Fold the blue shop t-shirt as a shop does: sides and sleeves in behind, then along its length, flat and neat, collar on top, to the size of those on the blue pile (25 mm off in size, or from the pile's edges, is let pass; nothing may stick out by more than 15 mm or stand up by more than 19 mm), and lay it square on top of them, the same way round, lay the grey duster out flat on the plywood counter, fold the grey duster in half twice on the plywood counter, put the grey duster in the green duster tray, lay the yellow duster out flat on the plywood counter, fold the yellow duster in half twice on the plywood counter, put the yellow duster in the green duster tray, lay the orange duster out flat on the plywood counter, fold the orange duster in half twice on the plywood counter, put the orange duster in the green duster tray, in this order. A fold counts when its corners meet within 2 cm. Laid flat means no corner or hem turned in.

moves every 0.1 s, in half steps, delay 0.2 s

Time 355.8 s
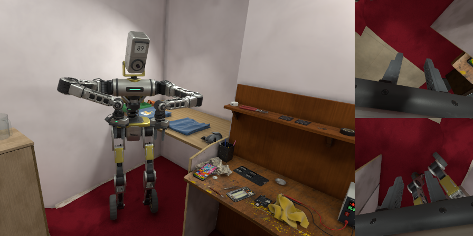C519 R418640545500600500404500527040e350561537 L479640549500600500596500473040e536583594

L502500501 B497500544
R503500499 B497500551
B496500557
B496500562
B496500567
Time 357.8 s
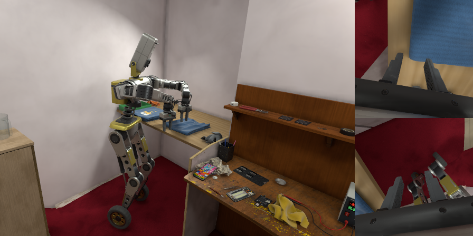C519 R490639590500600500426500433040e461561528 L520640644500600500574500567040e512583716

B498499542
B498500535
B499500528
R500500500 L500500500 B499500520
R499500497 B499500511
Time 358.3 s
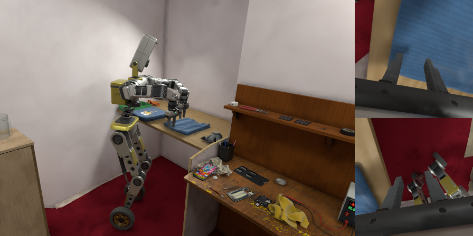C519 R497639604500600500439500421040e479561538 L516639662500600500561500579040e496583732

L501500496
L501500498
hold
hold
hold
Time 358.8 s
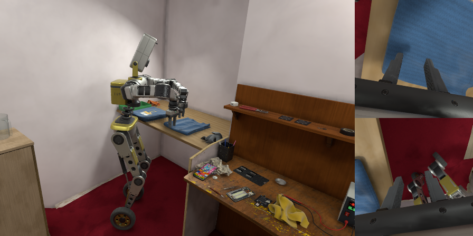C519 R498639607500600500442500419040e482561541 L515639666500600500558500581040e492583734

R493504521499504496500 L507508475499502496500
R485508541499506491503 L513516452498506493503
R483508549500508489500 L514520441499508491500
R485508548500510489500 L514520443499508491500
R485510548500508489500 L515518446499506491500
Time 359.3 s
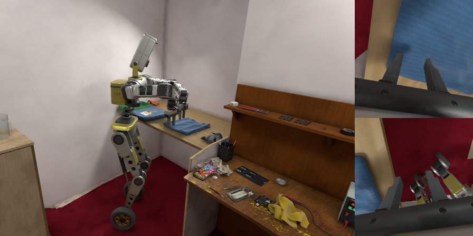C519 R496641613504600499440502420043e485561545 L517642659503600500560498580043e495584730

R485510548500508489500 L514518450500506489500
R487508548500508489500 L512516453498508489500
R488508547500508489503e522500565 L510516459497508490500
R490510545500508489500 L510516465499506491500
R491512543500508489500 L508514471499506491503
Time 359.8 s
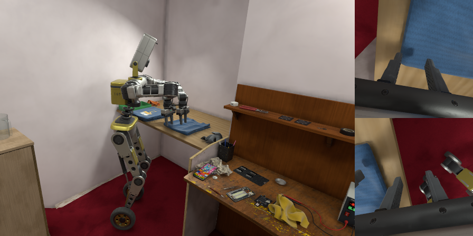C519 R492643626514599497434508426043e493562559 L520647645512599498565494576043e499587718

R491512543 L505512480499508491500
R491510543 L502512488499508491500
R492510542 L502512494498504493500
R492512542 L501512498
R494512542 L500512500
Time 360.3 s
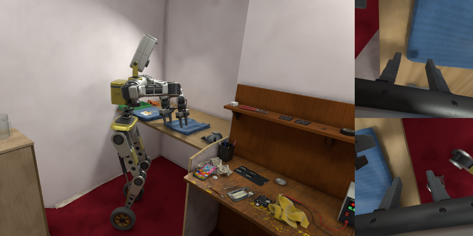C519 R490646638520598496431511429046e497565575 L522650639520598496569489571046e500589713

R494512542 L500510500
R494512540e500508549 L500510500
R494512540 L500510500
R494514540 L499510502
R495514538 L499510502
